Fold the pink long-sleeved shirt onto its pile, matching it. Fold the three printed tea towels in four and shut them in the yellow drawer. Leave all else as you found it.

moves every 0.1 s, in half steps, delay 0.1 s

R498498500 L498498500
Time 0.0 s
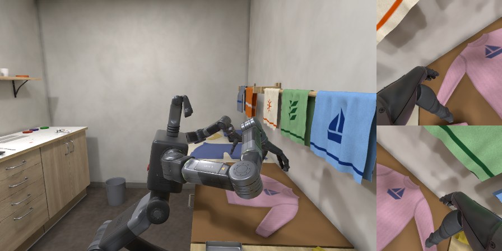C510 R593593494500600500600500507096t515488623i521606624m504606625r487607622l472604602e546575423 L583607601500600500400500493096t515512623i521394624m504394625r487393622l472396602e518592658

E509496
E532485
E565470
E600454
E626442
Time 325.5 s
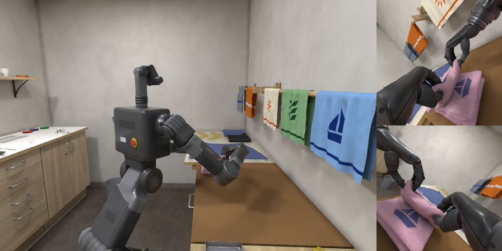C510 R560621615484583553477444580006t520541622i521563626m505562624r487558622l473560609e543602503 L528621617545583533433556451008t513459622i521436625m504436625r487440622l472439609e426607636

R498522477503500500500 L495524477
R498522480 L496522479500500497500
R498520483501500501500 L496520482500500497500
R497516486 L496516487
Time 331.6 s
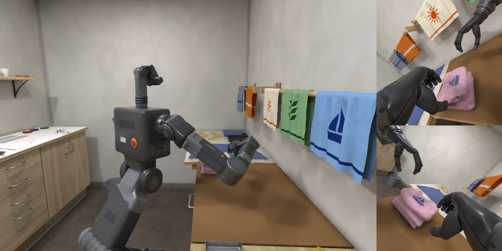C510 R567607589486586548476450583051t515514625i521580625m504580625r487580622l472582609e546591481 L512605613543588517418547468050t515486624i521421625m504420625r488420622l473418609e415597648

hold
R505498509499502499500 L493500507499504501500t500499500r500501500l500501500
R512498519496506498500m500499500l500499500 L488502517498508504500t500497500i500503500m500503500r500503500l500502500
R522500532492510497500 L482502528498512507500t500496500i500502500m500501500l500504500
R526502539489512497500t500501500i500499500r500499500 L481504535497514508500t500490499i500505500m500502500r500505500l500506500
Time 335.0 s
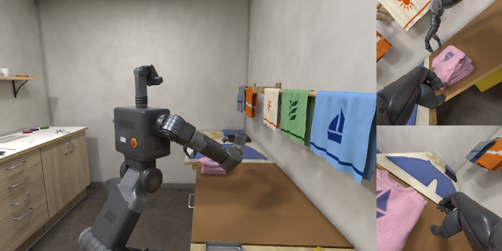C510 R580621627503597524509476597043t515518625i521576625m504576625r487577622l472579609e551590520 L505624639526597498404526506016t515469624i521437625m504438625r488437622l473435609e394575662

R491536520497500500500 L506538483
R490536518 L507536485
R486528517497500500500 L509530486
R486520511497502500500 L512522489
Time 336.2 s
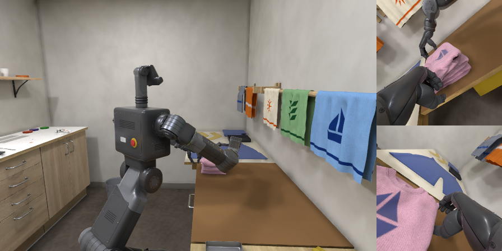C510 R573631632502598521510479597043t515518625i521576625m504576625r487577622l472579609e547594525 L513634635526597498404526506016t515469624i521437625m504438625r488437622l473435609e401583659

R480498500 L523498498
R480498500 L520498498
R483496500 L517498498
R486498500e503496500 L513500499m500498501e516496502
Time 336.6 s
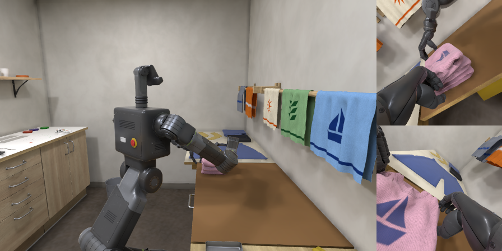C510 R570631632502598521510479597043t513518625i521576625m504576625r487577622l472579609e547595524 L517633635526597498404526506015t515469624i521438625m504439625r488437622l473435609e406584658

Rt503500500 L509500497i500499501
Li500497501
Rt506499500 Li501496502m500496502
Rt507499500 Li501495502m500495502
Rt508499500
Rt509499500 Li501494502m500494502
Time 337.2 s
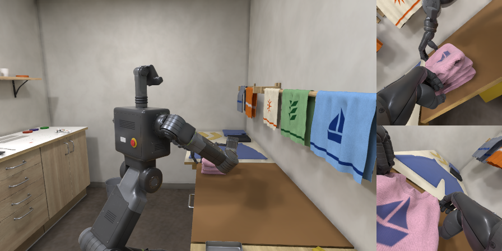C510 R569631632503598521510479597043t511517624i521576625m504576625r487577622l472579609e547595524 L518633635526597498404526506013t515469624i521440625m504440625r488437621l473435609e407583658

Rt509500500
R503498500t510500500 L493502498i500493501m500494502
R513498499t510500501 L479502498i500493501m500494502
R527494499t510500501 L465500498i500493500m500494501
R537492498 L452496499i500496500
R543486495500500500500t502501500 L448490503i500502499m500501499
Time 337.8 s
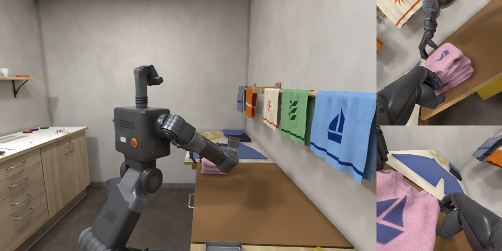C510 R572631632502598521510479597044t519517625i521576625m504576625r487577622l472579609e548594524 L515634635526597498404526506020t515469624i521434626m504434627r488437621l473435609e404583659

R535484494t495501500 L452486505i500504500m500504499
R529476489t493500500 L460478508i500504500
R523468484 L467468512
R517458478 L474458519m500501500
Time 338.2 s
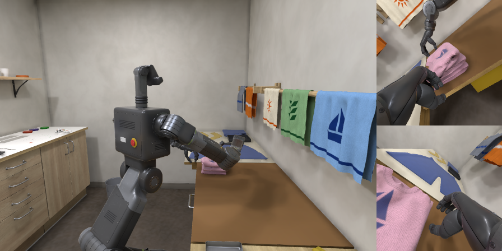C510 R579628631502598521510479597043t518518625i521576625m504576625r487577622l472579609e549591526 L506631636526597498404526506017t515469624i521436626m504436626r488437621l473435609e396581659

R513450473t499500500 L478448524m500501500
R509450472 L485446525i500501500
R505452473 L490450524
R500466480 L495466515
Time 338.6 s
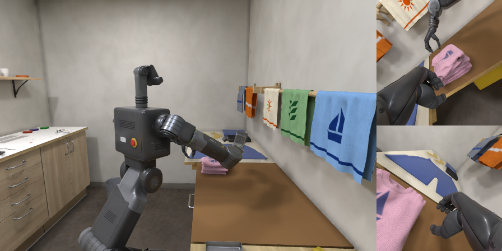C510 R582620627502598521510479597043t515518625i521576625m504576625r487577622l472579609e552588522 L502623640526597498404526506016t515469624i521437626m504437625r488437621l473435609e391574662

R499482490 L497482508
hold
L500496500
hold
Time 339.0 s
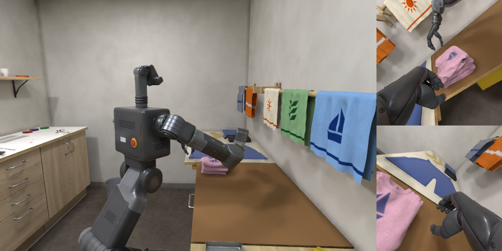C510 R582616625502598521510479597043t515518625i521576625m504576625r487577622l472579609e553587520 L501619642526597498404526506016t515469624i521438626m504437625r488437621l473435609e390571662

hold
hold
E492493
E469473
E436444
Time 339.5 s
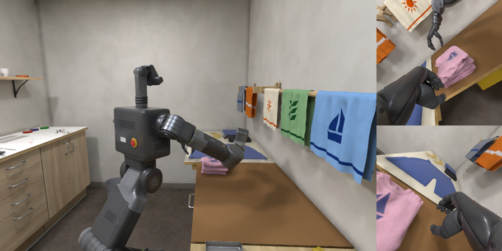C510 R582616625502598521510479597043t515518625i521576625m504576625r487577622l472579609e553587520 L502618642526597498404526506016t515469624i521438626m504437625r488437621l473435609e390571663

E402413
E377391
E365380
E369383
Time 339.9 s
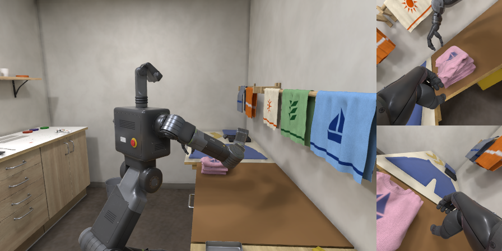C510 R582616625502598521510479597043t515518625i521576625m504576625r487577622l472579609e553587520 L502618642526597498404526506016t515469624i521438626m504437625r488437621l473435609e390571663

E388400
E421430
hold
hold
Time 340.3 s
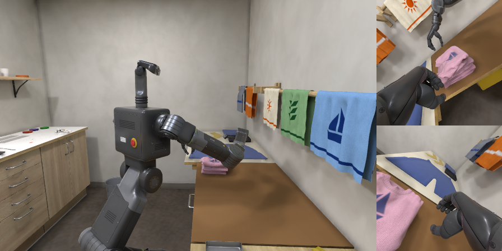C510 R582616625502598521510479597043t515518625i521576625m504576625r487577622l472579609e553587520 L502618642526597498404526506016t515469624i521438626m504437625r488437621l473435609e390571663

hold
hold
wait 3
R494486499500502500500 L496486502500498498500t500501500i500499500
R490472499502504500500 L492474505500494498500m500499500r500499500l500499500
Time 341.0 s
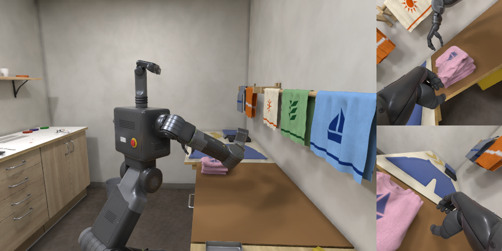C510 R582616625502598521510479597043t515518625i521576625m504576625r487577622l472579609e553587520 L502618642526597498404526506016t515469624i521438626m504437625r488437621l473435609e390571663

R484458500504506500500 L491458509502492496500
R480450500506508499500 L489450511502490496500t500501500i500499500m500498500r500498500l500498500
R478440500506510497500 L487438515502488496500t500501500r500499500l500499500e482474504
R474432502506510497500 L486430517499486494500t500502500i500498500m500498500r500498500l500498500e480470504
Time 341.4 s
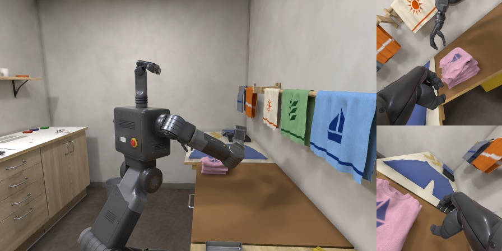C510 R580610625503597523513477596043t515518625i521576625m504576625r487577622l472579609e554586519 L500612644528596500404528502018t515470624i521437626m504436625r488436622l473434609e387570663

R470422503506512497500 L484420522499482494500r500499500l500499500e480468504
R466418505508512499500 L484416522499482494500t500502500i500498500m500498500r500498500l500498500e480468504
R466412505510514499500 L484408524501480492500
R467410507510514499500 L484406526501482492500t500502500i500498500m500498500r500498500l500498500
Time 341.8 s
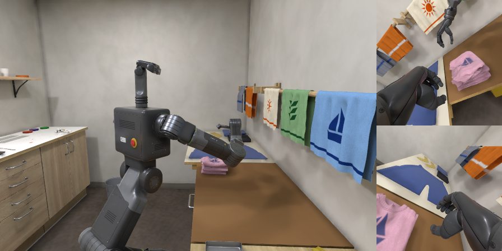C510 R575596626507596527520473594043t515518625i521576625m504576625r487577622l472579609e555584518 L498598648531595503405531492022t515472624i521435626m504434625r488434622l472432609e383564663

R465410507508514499500 L484406526501480492500
R465408507508514497500 L487408527501480494500t500502500i500498500r500498500l500498500
R465408507508514497500 L487408527501482494500m500499500r500499500
R465408507506512497500 L487406529501484494500t500502500i500498500m500499500r500499500
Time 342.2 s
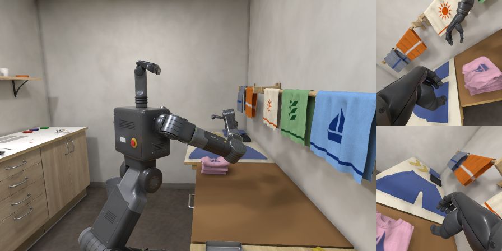C510 R568579628510594531528467590043t515518625i521576625m504576625r487577622l472579609e556580522 L495581654535593508409536480026t515473624i521433626m504432625r488432622l472430609e381558664

R465410509506512497500 L487408529502484496500m500499500r500499500l500499500
R465408511506512497500 L489406531504482496500t500502500m500498500r500498500l500498500
R465410511506512495500 L489408529504484496500
R465410513504512496500e501446548 L489408529504484496500t501502500i500498500m500498500l500498500e508464503
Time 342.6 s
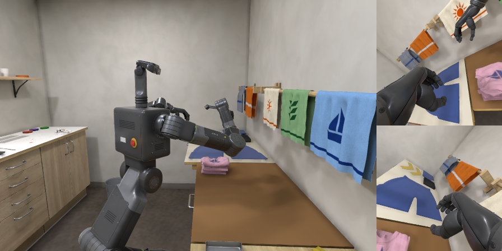C510 R562562630515593535535463586043t515518625i521576625m504576625r487577622l472579609e557573530 L493563660537592513413540470029t514475624i521431626m504431626r488430622l472429609e381552664

R465410513504512496500 L489408531504484496500r500499500e510460503
R463410516506512497500 L489406533504484496500r500499500
R465410515506512497500 L489408533502484496500t500501500
R465410515506512497500 L489408533504484496500t500501500i500499500m500499500r500499500l500499500
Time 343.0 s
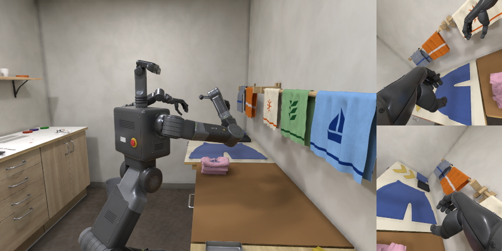C510 R556545633520591536541459582043t515518625i521576625m504576625r487577622l472579609e556563540 L491546667538590519418543462033t515477624i521429626m504429626r487429622l472427609e382545665

R467410515506512497500 L491410533504484496500r500499500
R465412517506512497500 L491410533504484496500t500502500i500498500m500498500r500498500l500498500
R467412517506512495500 L491410535504484496500
R466410519506512495500 L491408535504482496500t500502500m500498500r500498500l500498500
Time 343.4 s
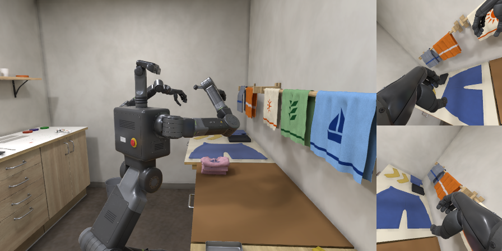C510 R549529637524590538547456576043t515518625i521576625m504576625r487577622l472579609e553551550 L489529674539589524423546455035t515478624i521428626m504428626r487428622l472426609e387539666

R468410519506512495500e470420539 L491410535504482496500
R466412519506512497500e472404523 L491410535504484496500t500502500i500499500r500499500l500498500e524456496
R468414519506512497500e473394509 L493412537504484496500r500499500l500499500
R468412519506512497500e466392505 L495410535504484496500i500498499m500499499r500499500l500499500
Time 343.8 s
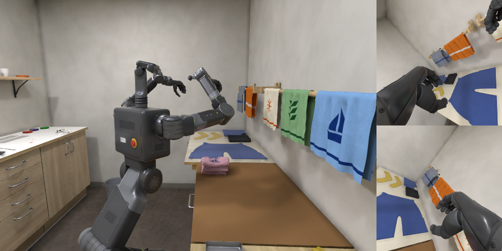C510 R543512641529588538552452571043t515518625i521576625m504576625r487577622l472579609e547536557 L488513682538588530430548447038t515480624i521427626m504426626r487426622l472424609e393532665

R472420519506512497500e459416514 L495422533504486496500
R474428519506510497500e454434522 L495428531504486496500t500501500m500498500r500499500l500499500
R477438516504508498500e456450522 L497438528504488496500i500499500
R479446514504508498500e459456516 L498444524502490498500
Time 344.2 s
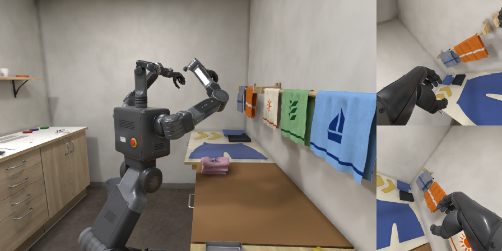C510 R538497646533586538556449565043t515518625i521576625m504576625r487577622l472579609e540519559 L487497689537586535437551442041t515481624i521425625m504425625r487425622l472423609e397523664

R485456509504506498500e465468515 L498454518502492498500
R489464507504504498500e471476513 L499462512502494498500
R494476501e483484508 L498476504
hold
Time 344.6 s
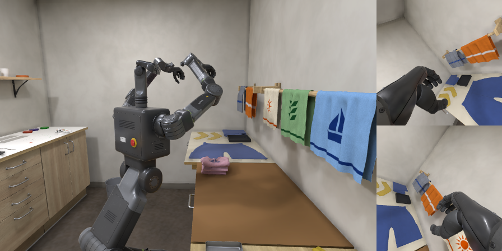C510 R534488649536585538558447562043t515518625i521576625m504576625r487577622l472579609e533512562 L486488694536585538441552439042t515481624i521424625m504424625r487424622l472422609e401518662

L500496496502498500500
hold
hold
R500498496500502500500
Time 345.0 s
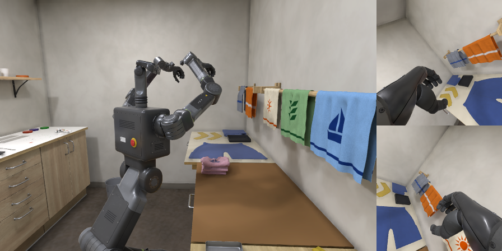C510 R534487649536585539558447562043t515518625i521576625m504576625r487577622l472579609e532511562 L486487694536585539442553438042t515481624i521424625m504424625r487424622l472422609e402517662

hold
hold
hold
hold
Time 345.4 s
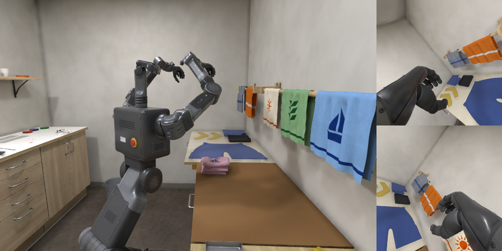C510 R534487649537585538559447561043t515518625i521576625m504576625r487577622l472579609e532510563 L486487694536585539442553438042t515481624i521424625m504424625r487424622l472422609e402517662

R501498494 L501496494
R501498492
L501496494
hold
hold
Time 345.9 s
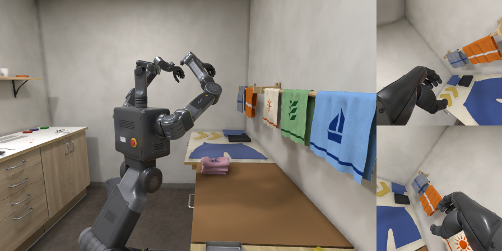C510 R534487648537585538559447561043t515518625i521576625m504576625r487577622l472579609e532511562 L486487694536585539442553438042t515481624i521424625m504424625r487424622l472422609e402517662

hold
B502501497
B505503488
B509505476
B513507465
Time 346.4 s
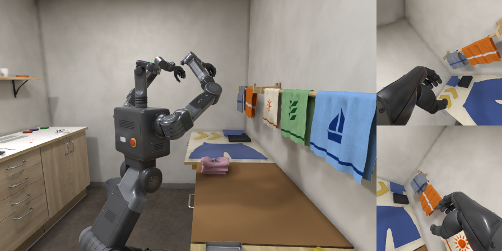C510 R536487647538585538560447560043t515518625i521576625m504576625r487577622l472579609e533511562 L489487694537585538441553440042t515481624i521424625m504424625r487424622l472422609e404517663

L504500499 B518509455
B522511446
B525512438
B528513431
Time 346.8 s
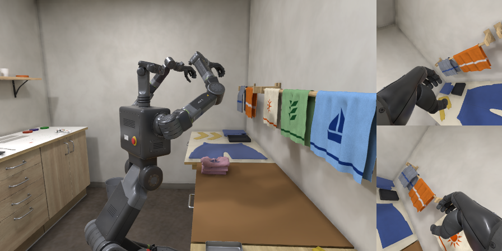C510 R553487641542585532567447551043t515518625i521576625m504576625r487577622l472579609e537511558 L512487694542585532433553448042t515481624i521424625m504424625r487424622l472422609e421517674

B530514425
B532515420
B533515417
B533515417
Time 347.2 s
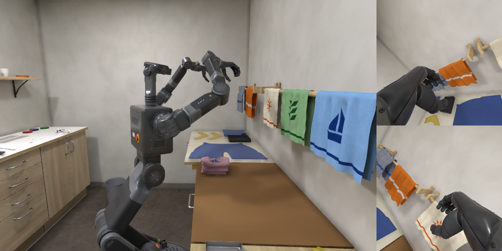C510 R576487627548585522577447535043t515518625i521576625m504576625r487577622l472579609e542511549 L549487688548585523423553464042t515481624i521424625m504424625r487424622l472422609e454517688

B533516416
B532515420
B531515423
B529514428
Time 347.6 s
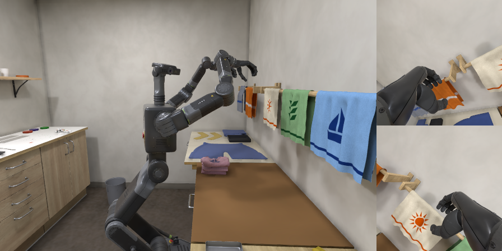C510 R598487607552585510583447516043t515518625i521576625m504576625r487577622l472579609e546511539 L585487672552585511417553483042t515481624i521424625m504424625r487424622l472422609e493517694

B526513435
B523511442
B520509450
B516508460
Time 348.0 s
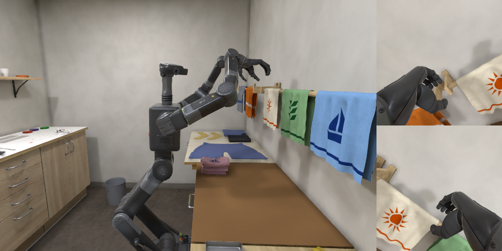C510 R611487588553585500585447501043t515518625i521576625m504576625r487577622l472579609e548511530 L610487654553585501415553499042t515481624i521424625m504424625r487424622l472422609e525517693

B511506472
B507504482
hold
hold
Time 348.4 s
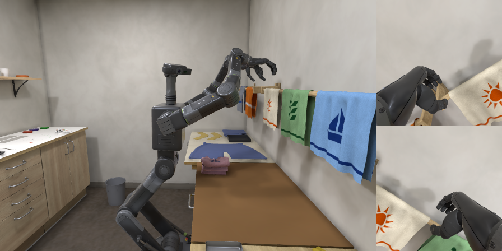C510 R615487579553585496585447494043t515518625i521576625m504576625r487577622l472579609e548511525 L619487645553585497415553505042t515481624i521424625m504424625r487424622l472422609e540517690

hold
hold
hold
hold
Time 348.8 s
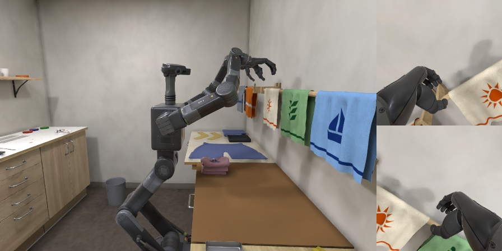C510 R614487579553585496585447494043t515518625i521576625m504576625r487577622l472579609e548511526 L619487645553585497415553505042t515481624i521424625m504424625r487424622l472422609e540517690

hold
hold
hold
hold
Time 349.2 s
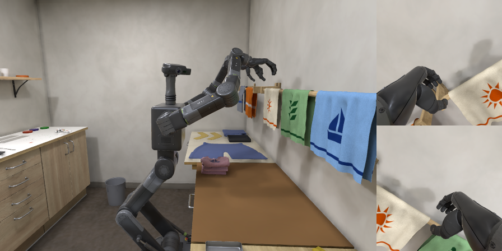C510 R615487579553585496585447494043t515518625i521576625m504576625r487577622l472579609e548511526 L619487645553585497415553505042t515481624i521424625m504424625r487424622l472422609e540517690

hold
hold
E509501
E532506
E564512
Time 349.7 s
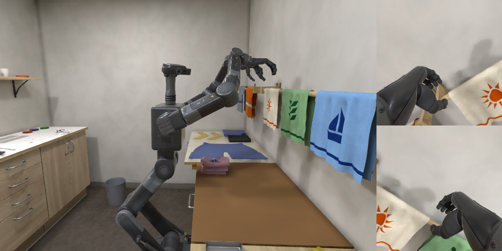C510 R615487579553585496585447494043t515518625i521576625m504576625r487577622l472579609e548511526 L619487645553585497415553505042t515481624i521424625m504424625r487424622l472422609e540517690

E599519
E626524
E642527
E644527
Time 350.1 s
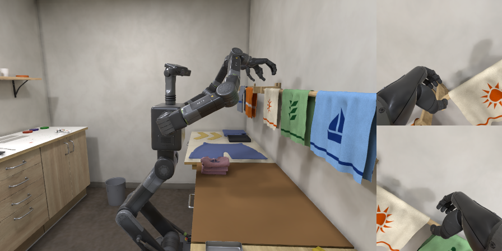C510 R615487579553585496585447494043t515518625i521576625m504576625r487577622l472579609e548511526 L619487645553585497415553505042t515481624i521424625m504424625r487424622l472422609e540517690

E632525
E608520
E573514
hold
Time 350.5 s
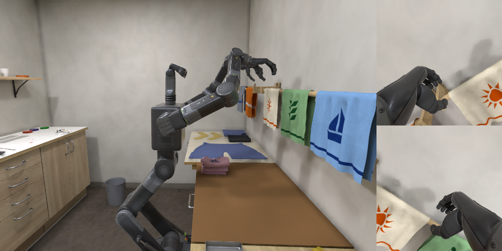C510 R615487579553585496585447494043t515518625i521576625m504576625r487577622l472579609e548511526 L619487645553585497415553505042t515481624i521424625m504424625r487424622l472422609e540517690

hold
hold
hold
hold
hold
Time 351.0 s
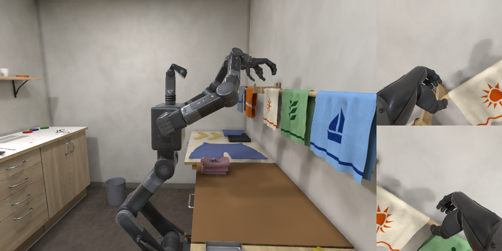C510 R615487579553585496585447494043t515518625i521576625m504576625r487577622l472579609e548511526 L619487645553585497415553505042t515481624i521424625m504424625r487424622l472422609e540517690

hold
R502500498500500502500 L502500496500500502500
R508502497 L508502497
R516506497502500506500 L516506495502500506500
R522510498502500506500 L522508496501500508500
R526514498501500508500 L526512496501500510500
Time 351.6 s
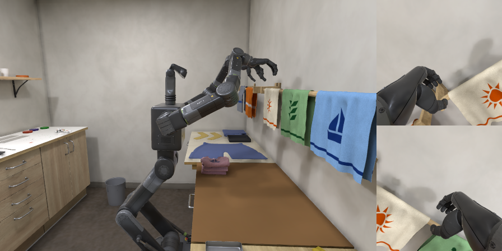C510 R616488579551586496586449494043t515518625i521576625m504576625r487577622l472579609e548511527 L621488645551586497414552505042t515481624i521424625m504424625r487424622l472422609e541517689

R526516498501500508500 L526514496501500508500
R526516498501500510500 L526516496501500508500
R524516498501498510500e497494514 L524518496501500510500
R522518496501500510500e495490510 L522520496501500510500
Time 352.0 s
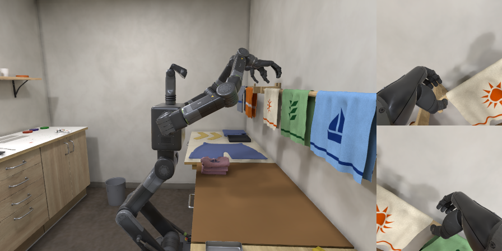C510 R622491579546589497589454494043t515518625i521576625m504576625r487577622l472579609e548511530 L626491645546589497411546506042t515481624i521424625m504424625r487424622l472422609e544517685

R520520496501500508500e497492508 L518520497501500510500
R518522497501500508500e497494508 L516520495499500508500
R516522497499500508500e497498508 L516522497499500508500
R512522497500500506500e500502504 L514524497
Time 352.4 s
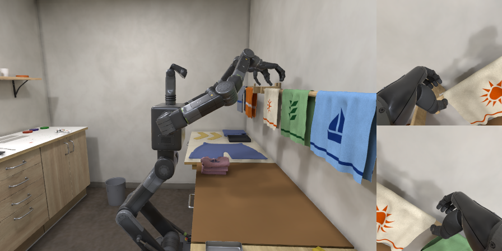C510 R626496579540592498592460494043t515518625i521576625m504576625r487577622l472579609e547510531 L630496645540592498408540506042t515481624i521424625m504424625r487424622l472422609e546516682

R510524497e504508498 L512524497
R510528497e505516488 L508526497
R508528497t500501500i500499500m500499500r500499500l500499500 L508526495m500501500
R508528497 L508526497
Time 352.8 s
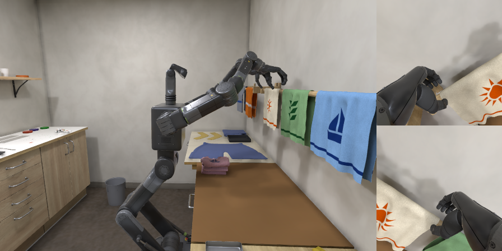C510 R629501579537593497593463494043t515518625i521576625m504576625r487577622l472579609e548510531 L633501645538593497408538506042t515481624i521424625m504424625r487424622l472422609e547519682

R506526494r500498500l500498500 L506524496m500501500r500501500
R506520496 L504520498i500501500
R502514496 L502512498
R500506498 L500504498
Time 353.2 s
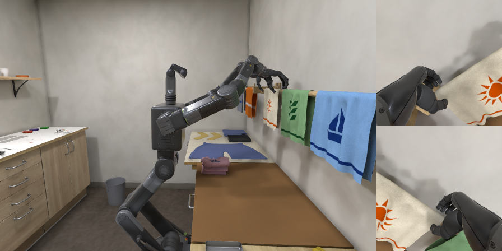C510 R631506579537593497593463494042t515518625i521575625m504575625r487575622l472577609e549514529 L635506644538593497408538506042t515482624i521425625m504425625r487425622l472422609e547522683

hold
hold
hold
Rt500505500i500495500m500495500r500494500l500495500 Lt500495500i500504500m500505500r500505500l500505500
hold
